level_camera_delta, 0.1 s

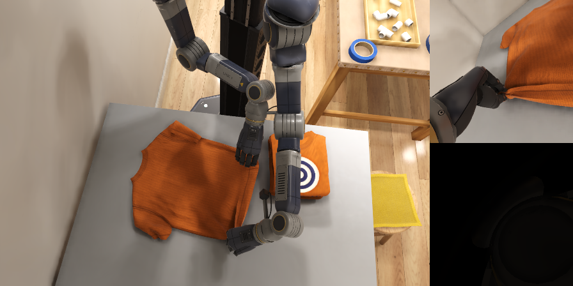R 114 1012 376, -2 99 -10, -20 -10 -97, 38, tips 15 20 124, 21 73 125, 4 73 125, -12 74 122, -27 76 109. L 54 1075 114, -8 100 -2, 97 8 21, 0, tips 14 -38 124, 21 -50 126, 5 -49 126, -13 -47 121, -28 -49 109. Base. Camera 1890, -1 92 39, 100 1 0

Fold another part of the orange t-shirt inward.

R500500500500500500499t500500500i500500500r500499500l500500500 L500500500500500500500t508456473i496526486m500513493r500500500l500500500 B500500500
